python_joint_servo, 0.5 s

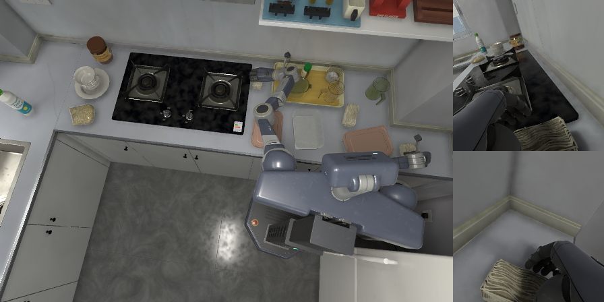R joints -29 40 86 106 -26 -65 12, 449 -460 58, 36 9 -93, 26 -97 0, 56, tips 16 15 125, 21 85 126, 4 88 125, -12 90 122, -28 92 108. L joints 18 68 -76 30 11 -86 129, 679 413 66, 32 31 -89, 24 -94 -25, 68, tips 15 -6 125, 21 -89 126, 4 -89 125, -12 -90 122, -28 -92 108. Torso joints 617. Base. Camera -205 292 1422, 28 12 -95, 30 -95 -3
right.servo_j([-0.499, 0.694, 1.509, 1.848, -0.457, -1.128, 0.210])
right.gripper.move(0.056)
right.move_thumb(0.016, 0.015, 0.125)
right.move_index(0.021, 0.085, 0.126)
right.move_middle(0.004, 0.088, 0.125)
right.move_ring(-0.012, 0.090, 0.122)
right.move_little(-0.028, 0.092, 0.108)
left.servo_j([0.321, 1.194, -1.318, 0.527, 0.196, -1.506, 2.248])
left.gripper.move(0.068)
left.move_thumb(0.015, -0.006, 0.125)
left.move_index(0.021, -0.089, 0.126)
left.move_middle(0.004, -0.089, 0.125)
left.move_ring(-0.012, -0.090, 0.122)
left.move_little(-0.028, -0.092, 0.108)
torso.move(0.617)
base.move(0.000, 0.000, 0.000)

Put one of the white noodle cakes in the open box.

right.servo_j([-0.517, 0.673, 1.530, 1.821, -0.445, -1.091, 0.227])
right.gripper.move(0.071)
right.move_thumb(0.015, 0.004, 0.125)
right.move_index(0.021, 0.089, 0.126)
right.move_middle(0.004, 0.090, 0.125)
right.move_little(-0.028, 0.092, 0.109)
left.servo_j([0.304, 1.180, -1.311, 0.482, 0.194, -1.467, 2.257])
left.gripper.move(0.070)
left.move_thumb(0.015, -0.005, 0.125)
left.move_index(0.021, -0.089, 0.125)
left.move_middle(0.004, -0.090, 0.125)
left.move_little(-0.028, -0.092, 0.109)
